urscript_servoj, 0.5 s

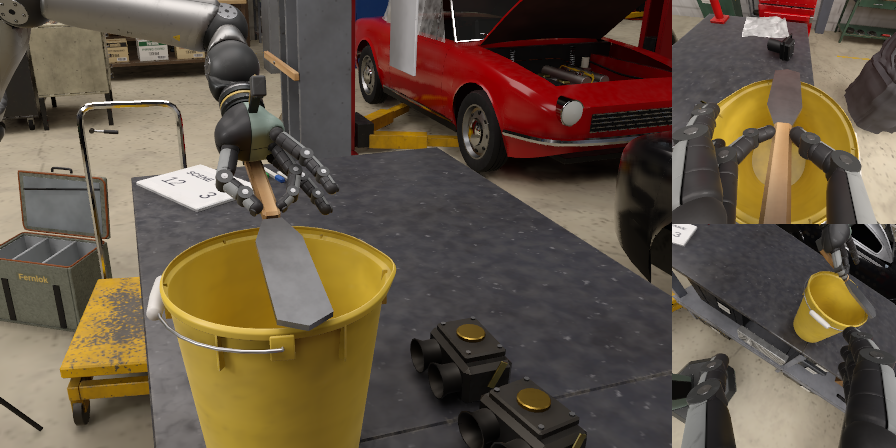R joints 134 61 -84 128 -58 29 -172, 440 -86 415, 37 66 -65, 93 -19 32, 126, tips 0 -75 145, 23 74 147, 0 74 147, -23 74 147. L joints 136 -9 142 75 72 -1 -98, 755 170 339, 59 -57 -57, -69 -72 0, 15, tips 0 15 144, 23 -79 145, 0 -17 146, -23 -78 145. Torso joints 779. Camera 1195 -476 639, -43 81 -39, 88 47 -1
servoj([2.3385, 1.0696, -1.4591, 2.2306, -1.0059, 0.5089, -3.0010]) # right
rq_move(0) # right
set_thumb([0.000, -0.075, 0.145]) # right
set_index([0.023, 0.074, 0.147]) # right
set_middle([0.000, 0.074, 0.147]) # right
set_ring([-0.023, 0.074, 0.147]) # right
servoj([2.3660, -0.1512, 2.4733, 1.3152, 1.2552, -0.0242, -1.7107]) # left
rq_move(225) # left
set_thumb([0.000, 0.015, 0.144]) # left
set_index([0.023, -0.079, 0.145]) # left
set_middle([0.000, -0.017, 0.146]) # left
set_ring([-0.023, -0.078, 0.145]) # left
set_torso([0.779])

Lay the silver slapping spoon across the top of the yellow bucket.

servoj([2.3389, 1.0706, -1.4585, 2.2321, -1.0058, 0.5089, -3.0001]) # right
servoj([2.3564, -0.1617, 2.4705, 1.3404, 1.2537, -0.0452, -1.7313]) # left
rq_move(255) # left
set_thumb([0.000, -0.011, 0.130]) # left
set_middle([0.000, 0.025, 0.120]) # left
set_ring([-0.023, -0.079, 0.145]) # left
